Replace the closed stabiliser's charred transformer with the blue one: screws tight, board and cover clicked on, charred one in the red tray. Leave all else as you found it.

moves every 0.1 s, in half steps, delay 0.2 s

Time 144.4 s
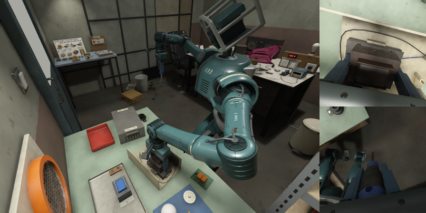C534 R497596505500600500469500595032e542558563 L491650361500600500431500572076e544576309

L499434502
L500458500
L500478500
hold
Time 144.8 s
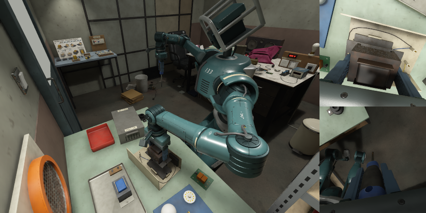C534 R497596505500600500469500595032e542558563 L491635361500600500431500572076e546574309

hold
B500499499
B503495489
B509487472
B514479454
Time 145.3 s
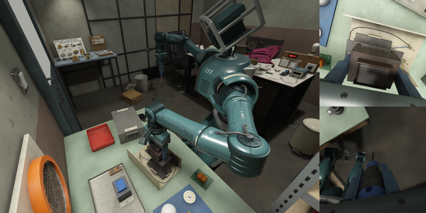C534 R497596506500600500469500595032e543558564 L490634361500600500431500572076e544574310

B517474445
B517474444
B515478453
B510485468
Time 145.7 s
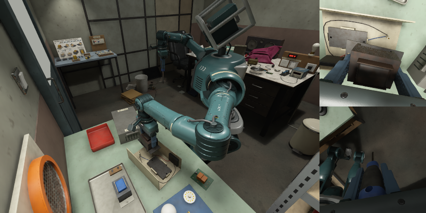C534 R502596527500600500482500598032e557558580 L475634385500600500442500581076e519574329

B504494485
B505496486
B513492473
B521486456
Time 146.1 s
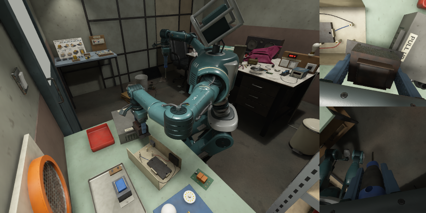C534 R507596540500600500491500600032e564558586 L467634401500600500449500586076e508574339

B525482445
B525482445
B521485453
B514491470
